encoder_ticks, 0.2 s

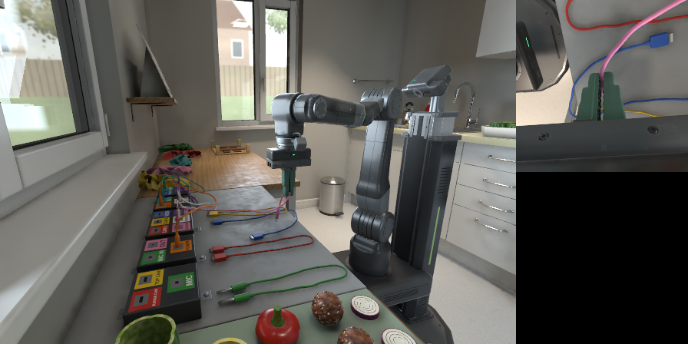R joints -23 10 73 0 97 -66, 446 97 876, 0 0 -100, 100 -1 0, 3. Torso joints 96. Base. Camera 712 714 1103, -27 -93 -25, -96 28 -2
1781,2167,2879,2048,3146,1295,3,96,0,0,2048

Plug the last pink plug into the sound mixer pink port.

1788,2174,2834,2048,3185,1288,0,96,0,0,2048
